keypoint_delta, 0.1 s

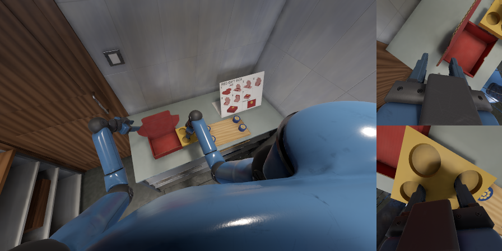R 16 792 442, -11 99 7, 49 -1 87, 68. L -330 650 416, 31 80 51, 74 13 -66, 50. Base. Camera 897, 0 84 54, 100 0 0

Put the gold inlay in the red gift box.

R448499486501499504495500497 L500500500 B500500500
